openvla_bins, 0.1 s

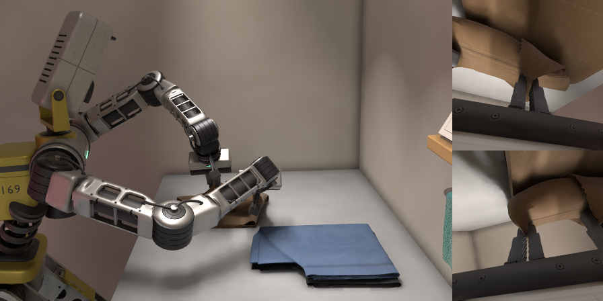R 83 101 1553, -4 24 97, -100 1 -5, 5. L -32 100 1579, 11 71 69, -99 8 8, 8. Base. Camera 1350, -4 -97 -24

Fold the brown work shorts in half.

128 124 129 128 128 128 11 127 123 130 126 128 128 11 128 128 128
